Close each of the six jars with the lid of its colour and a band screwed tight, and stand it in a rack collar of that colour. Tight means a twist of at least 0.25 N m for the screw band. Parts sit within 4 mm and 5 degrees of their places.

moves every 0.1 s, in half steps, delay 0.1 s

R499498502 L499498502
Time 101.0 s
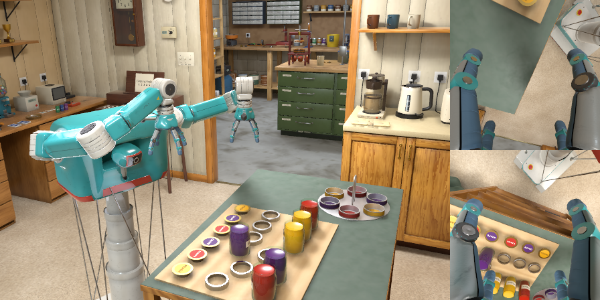C519 R446622615500600499575501566126t500427623i572500623m500572623r428500623e396599574 L518632680500600499425500434126t500573623i573500623m500427623r427500623e507610745

R499492502 L499492502
R499478502e499482502 L499478502e500482500
R497462501e497464501 L497462501e499466502
R497450501e496454502 L497448501e500458500
R497450501e498456503 L497448501e502462497
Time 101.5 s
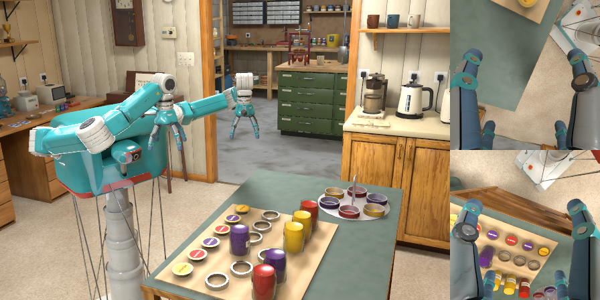C519 R446617615500600499575501566126t500427623i572500623m500572623r428500623e396595574 L518627680500600499425500434126t500573623i573500623m500427623r427500623e507606745

R499450502e500458504 L499452502e502462497
R499454502e501458503 L500454500e500460500
R499454502e499456502 L499454502e500458500
R499454502e499456502 L499454502e500458500
R499458502e500460500 L499456502e499458502
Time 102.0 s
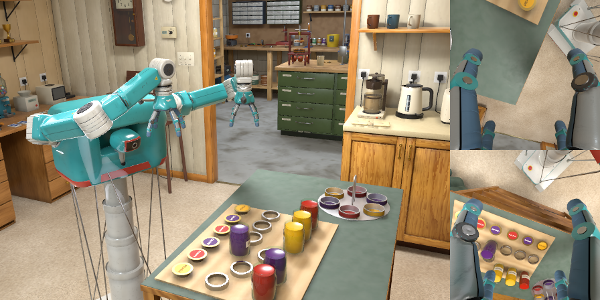C519 R446604615500600499575501566126t500427623i572500623m500572623r428500623e396583575 L518614680500600500425500434126t500573623i573500623m500427623r427500623e507595744

R500466500e499464497 L500466500e498458503
R500478500 L500480500e498472503
hold
hold
R499496502
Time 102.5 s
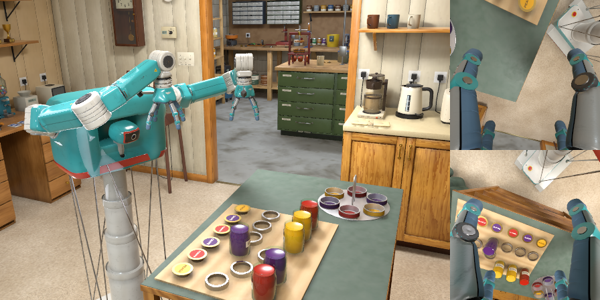C519 R446599615499600499575501566126t500427623i572500623m500572623r428500623e396576575 L518609680500600500425500434126t500573623i573500623m500427623r427500623e507587745

L497494501
hold
B500500503
B500500510
B500500520
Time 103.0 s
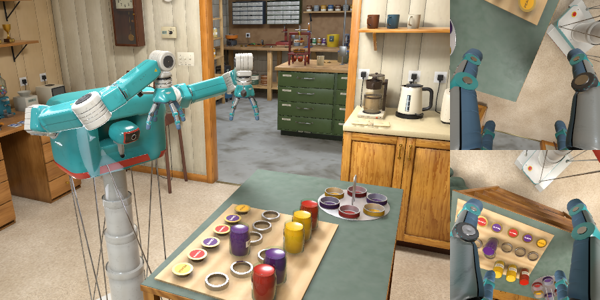C519 R447599615500600499575501567126t500427623i572500623m500572623r428500623e396576575 L518609680500600500425500434126t500573623i573500623m500427623r427500623e507587745

L497496505 B500500531
B500501540
B500503548
R502498501 L502498501 B500504555
B501505563
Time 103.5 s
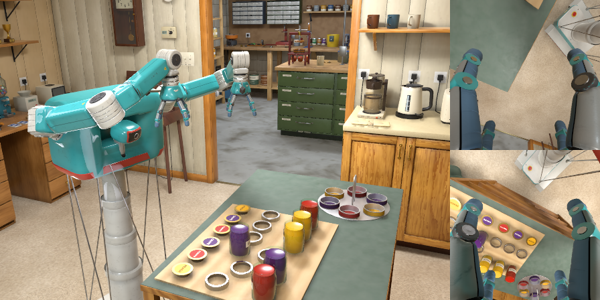C519 R453599624500600499565501576126t500427623i572500623m500572623r428500623e406576576 L514609698500600500435500424126t500573623i573500623m500427623r427500623e497586759

L498496503 B501507568
B500510570
B500512573
R500496500 B500515575
L499496502 B499517574
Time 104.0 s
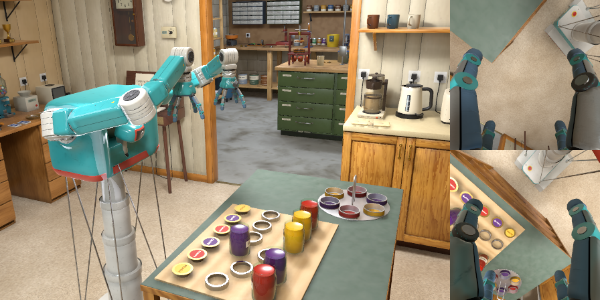C519 R462599643500600499542501591126t500427623i572500623m500572623r428500623e429576584 L501609732500600500458500409126t500573623i573500623m500427623r427500623e468586784

B498520573
B498523575
B499525577
R498498503 B501528570
B502530564
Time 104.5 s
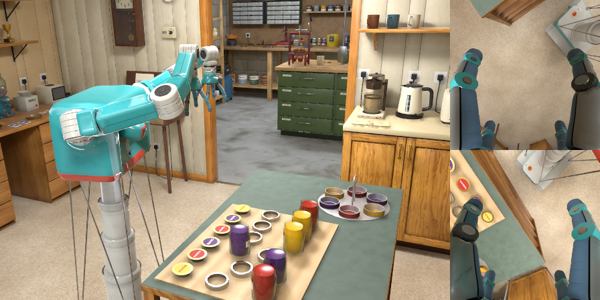C519 R466599665500600499515501599126t500427623i572500623m500572623r428500623e451576600 L478609761500600500485500401126t500573623i573500623m500427623r427500623e431586802

B503532556
R499496497 B503534551
B504536546
B505538536
L502498501 B505539521
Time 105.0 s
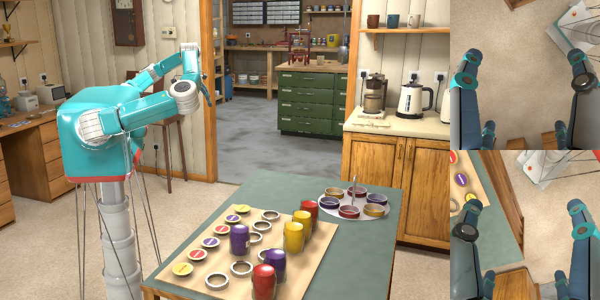C519 R464599681500600499493501600126t500427623i572500623m500572623r428500623e464576615 L456609778500600500507500400126t500573623i573500623m500427623r427500623e401586808

B505540506
R500496496 L502496497 B504540503
B504541505
B505541518
B507541535
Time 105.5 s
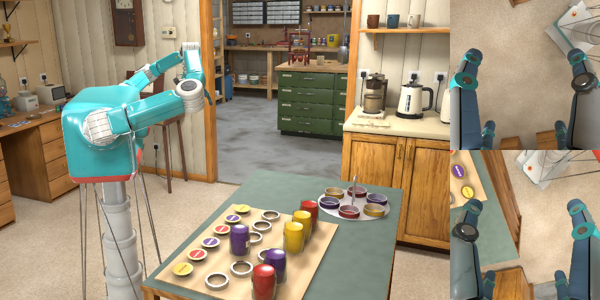C519 R465599685500600499488501599126t500427623i572500623m500572623r428500623e468576620 L452609781500600500512500401126t500573623i573500623m500427623r427500623e394586809

B510543540
B512544542
L500498500 B513545548
B513546546
R497496501 B512549539
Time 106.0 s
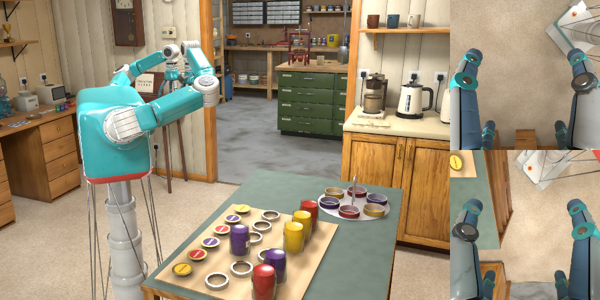C519 R463599706500600499463501593126t500427623i572500623m500572623r428500623e484576644 L426609795500600500537500407126t500573623i573500623m500427623r427500623e361586807

B510551529
B508552517
L501496498 B505553501
hold
L499496497
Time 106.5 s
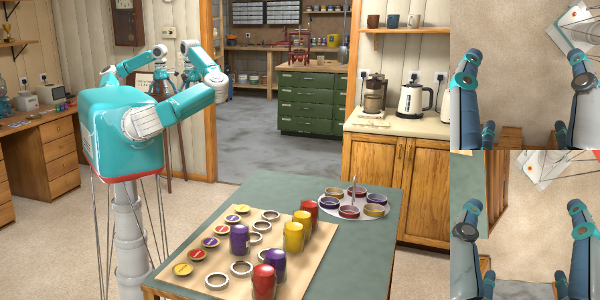C519 R464599714500600499455501589126t500427623i572500623m500572623r428500623e489576654 L419609800500600500545500411126t500573623i573500623m500427623r427500623e353586805

hold
R497498498
R496498500
hold
hold
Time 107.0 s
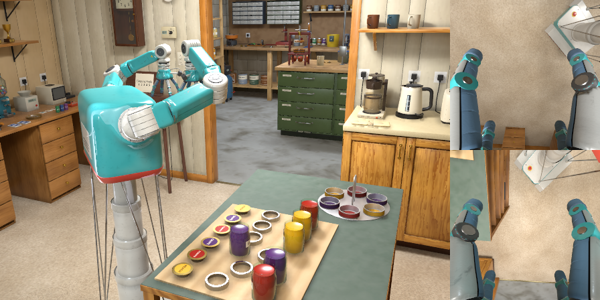C519 R464599713500600499456501590126t500427623i572500623m500572623r428500623e489576653 L420609799500600500544500410126t500573623i573500623m500427623r427500623e355586806

hold
hold
hold
R505510482t500508500i492500500m500492500r508500500e515500481 B500500500
R509524464t500512500i488500500m500488500r512500500e531500458
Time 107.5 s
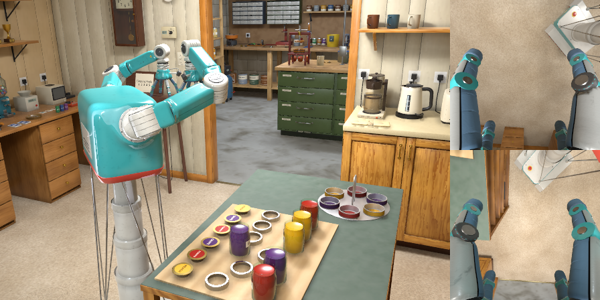C519 R464599713500600499455501590126t500428623i572500623m500572623r428500623e489576654 L420609799500600500544500410126t500573623i573500623m500427623r427500623e354586805

R514538443502494501500t500511500i489500500m500489500r511500500e543494433
R522550430502486501500t500509499i490500499m500490499r510500499e549492415 L495496497
R522556421500480500500t500506500i490500500m500490500r510500500e544488408 L494496499
R523558419500476500500t500505500i489500500m500489500r511500500e536488405
R526556418500476500500t500505500i488500500m500488500r512500500e532504408
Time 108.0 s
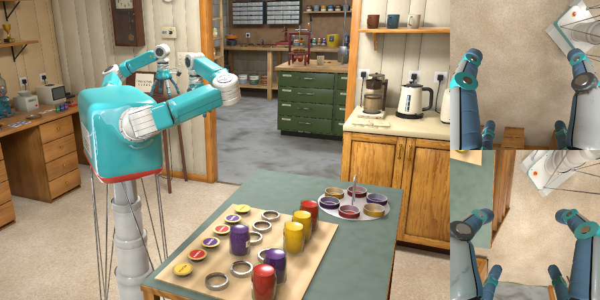C519 R470614693500600500443500582097t500444623i554500623m500554623r446500623e502573630 L419609799500600500544500410126t500573623i573500623m500427623r427500623e354586805

R524554417500476500500t500506500i489500500m500489500r511500500
R524554417500474500500t500508500i495500500m500495500r505500500
R525554415498474499500t500508500i495500500m500495500r505500500
R525554415498476499500t500509500i496500500m500496500r504500500 L501498498
R524554414500476500500t500499500i495500499m500495499r505500499
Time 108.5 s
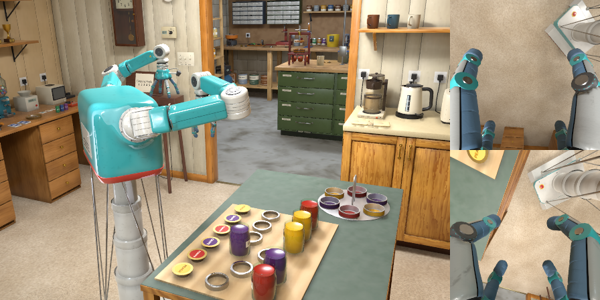C519 R477628673500600500427500568078t500453623i544500623m500544623r456500623e508581611 L419609799500600500545500410126t500573623i573500623m500427623r427500623e353586805

R524552414500476500500t500510499i480500496m500480496r520500496 L501496498
R522552413498476499500t500502500i497500500m500497500r503500500
R522552413498476499500t500514498i486500497m500486497r514500497
R522552413500474500500t500499500i509500501m500509501r491500501
R522552413500474500500i508500501m500508501r492500501
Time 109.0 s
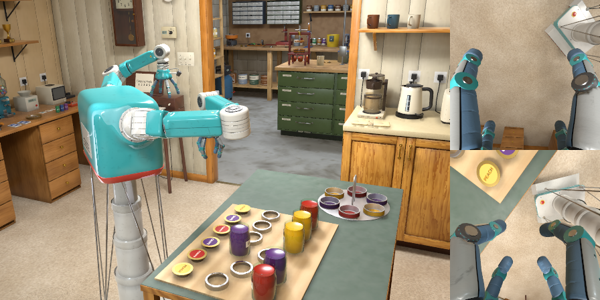C519 R483644650500600500413500550055t500463623i531500622m500531622r469500622e507591584 L419609799500600500545500411126t500573623i573500623m500427623r427500623e354586805

R520550412499476497500t500495501
R517550413499476497500
R516552412500474500500
R516552412500474500500
R516552412498474499500
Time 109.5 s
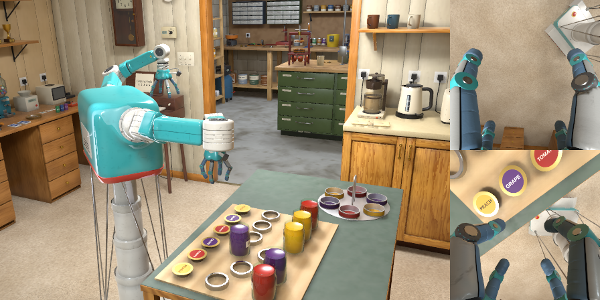C519 R488660624500600500403500526069t500459623i541500623m500541623r459500623e490591553 L419609799500600500545500411126t500573623i573500623m500427623r427500623e354587805

R513552413498476499500
R513552413500476500500
R510552414501474498500
R509548420501474498500
R506538437500478500500
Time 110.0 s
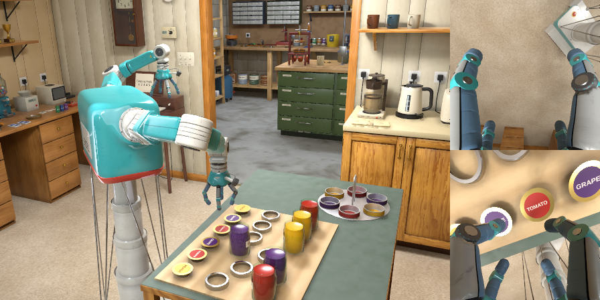C519 R491674603500600500400500505069t500459623i541500623m500541623r459500623e477586542 L419609799500600500545500411126t500573623i573500623m500427623r427500623e354586805

R503524458498484499500
R502510480498492499500
R501502494
R499498497500500500500
R498496499
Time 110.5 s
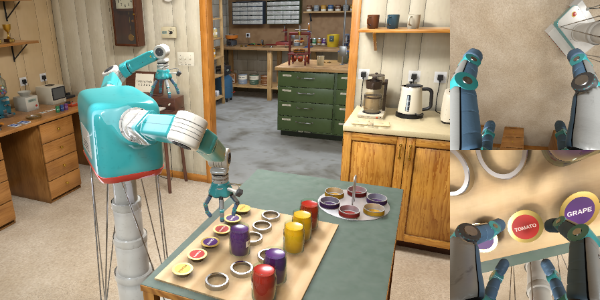C519 R492679595500600500400500495069t500459623i541500623m500541623r459500623e472583539 L419609799500600500545500411126t500573623i573500623m500427623r427500623e354586805

R497500501
R497518501
R498536499
R498546499
R498548499t500504500i496500500m500496500r504500500
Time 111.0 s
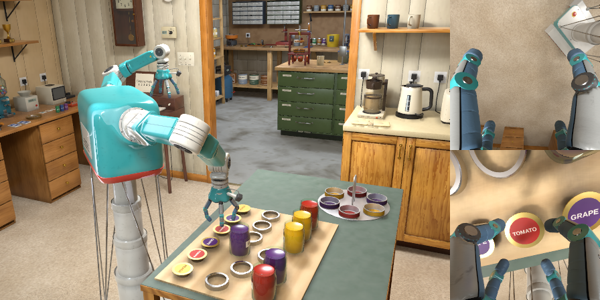C519 R492686595500600500400500494069t500459623i541500623m500541623r459500623e475588540 L419609799500600500545500411126t500573623i573500623m500427623r427500623e354586805

R498538499t500505500i495500500m500495500r505500500
R500524500t500505500
R500512500t500505500i495500500m500495500r505500500
Rt500505500i495500500m500495500r505500500
R498502499t500503499i497500499m500497499r503500499
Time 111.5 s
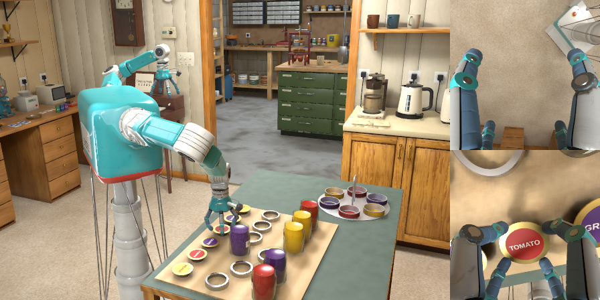C519 R492692595500600500400500494060t500464623i537500623m500537623r463500623e477593540 L419609799500600500545500411126t500573623i573500623m500427623r427500623e354586805

Rt500506498i492500498m500491498r508500498
Rt500506498i491500498r509500498
hold
hold
R501502498t500504500i491500499m500491499r508500499
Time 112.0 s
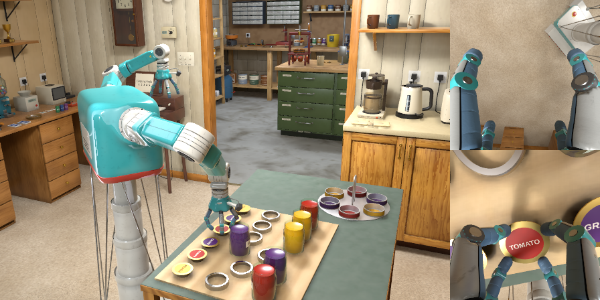C519 R492692595500600500400500494052t500468622i534500622m500534622r467500622e477593540 L419609799500600500545500411126t500573623i573500623m500427623r427500623e354586805

R501500498t500505499i491500498m500491498r509500498
hold
hold
R503478499
R512456500497500501500
R530440504
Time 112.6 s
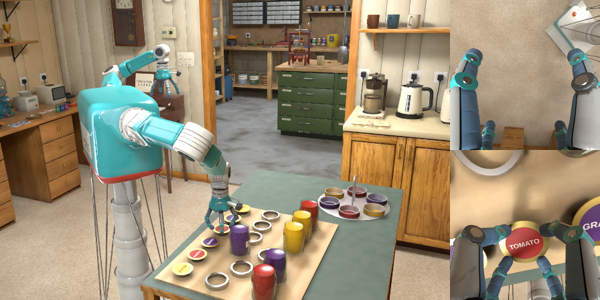C519 R492690595500600500400500495051t500468622i533500622m500532622r467500623e476592540 L419609799500600500545500411126t500573623i573500623m500427623r427500623e354587805

R546434508
R565436507
R578442508500502500500
R588448511500512500500
R592454513500524500500
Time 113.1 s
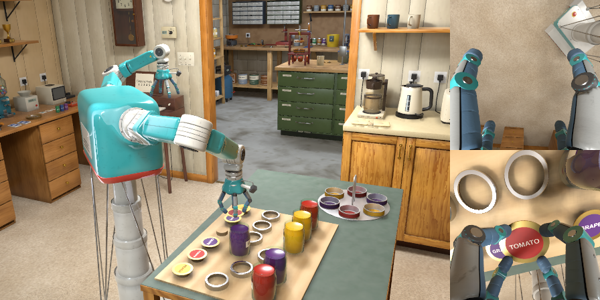C519 R506675596500600498400500495051t500468622i533500622m500532622r467500623e477586542 L419609799500600500545500411126t500573623i573500623m500427623r427500623e354586805

R592460513500534500500
R592466513501542498500
R594468517501548498500e543518538
R595468520500548500500e548516548
R593470523500546500500
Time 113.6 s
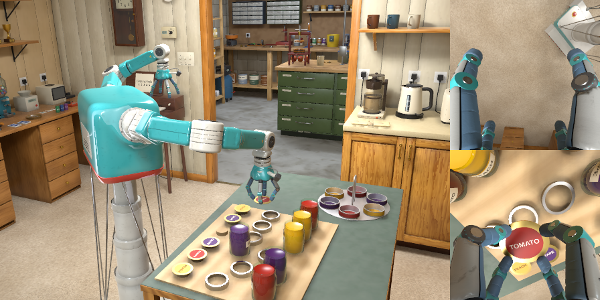C519 R532666600500600499404500528051t500468622i533500622m500532622r467500623e486591549 L419609799500600500545500411126t500573623i573500623m500427623r427500623e354586805

R591472522500546500500
R594470521501548498500
R592470520501548498500
R589472521498546499500
R586474519498544499500
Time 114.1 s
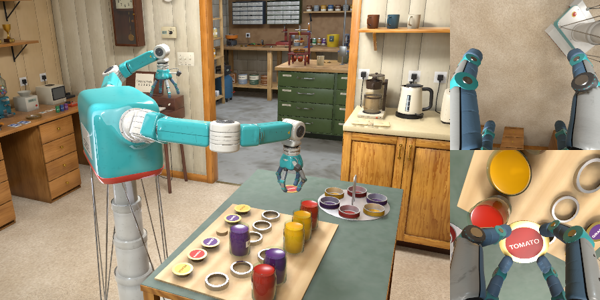C519 R560658607499600499429500570051t500468622i533500622m500532622r467500623e502597571 L419609799500600500545500411126t500573623i573500623m500427623r427500623e354587805

R565478514501540498500
R542484508501532498500
R520490502498516499500
hold
R501496498
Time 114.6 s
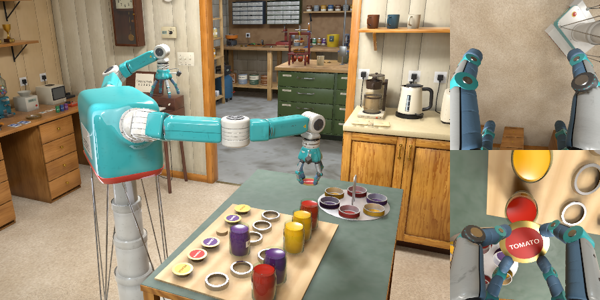C519 R573654610499600499450500586051t500468622i533500622m500532622r467500623e507598584 L419609799500600500545500411126t500573623i573500623m500427623r427500623e354587805

R499496497501500498500
hold
hold
hold
hold
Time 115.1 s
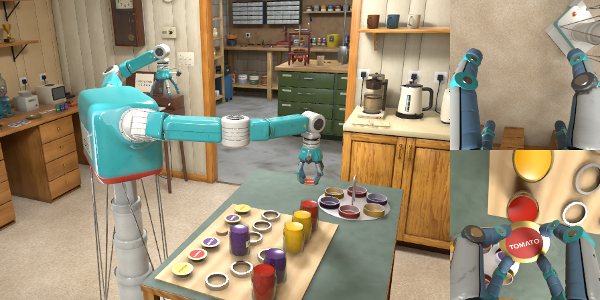C519 R573654610500600499450501586051t500468622i533500622m500532622r467500623e506598583 L419609799500600500545500411126t500573623i573500623m500427623r427500623e354587805

hold
R497494498
hold
hold
hold
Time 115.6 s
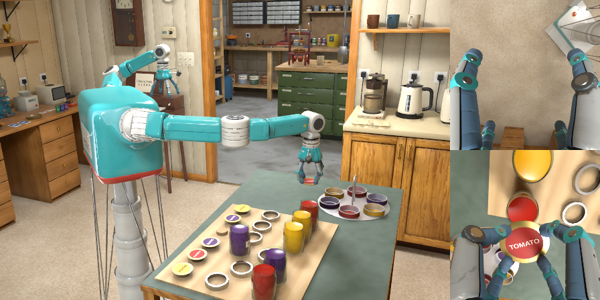C519 R573654610500600499450501586051t500468622i533500622m500532622r467500623e506597583 L419609799500600500545500411126t500573623i573500623m500427623r427500623e354587805

R500512488
R498530480
R498546476
R498554480
R497552489
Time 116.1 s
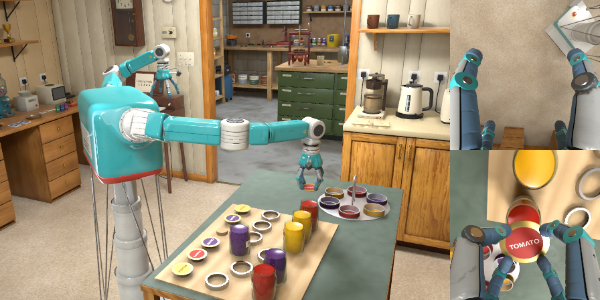C519 R573660607500600499450501586051t500468622i533500622m500532622r467500623e506601581 L419609799500600500545500411126t500573623i573500623m500427623r427500623e354587805

R498544496498500499500
R498532499
R500520500
Rt500501500i496500499m500496499r505500499e501498505
Rt500495500i503500500m500504500r497500500
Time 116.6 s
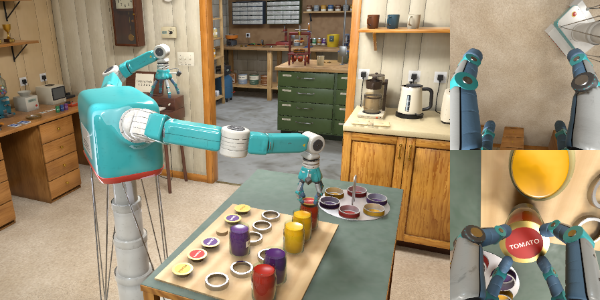C519 R573672605500600498450501586051t500468622i533500622m500532622r467500623e506606582 L419609799500600500545500411126t500573623i573500623m500427623r427500623e354587805

Rt500491501i508500501m500509501r492500501
Rt500490501i510500501m500510501r491500501
Ri509500501r491500501
Ri504500500r496500500
R497492498m500501500
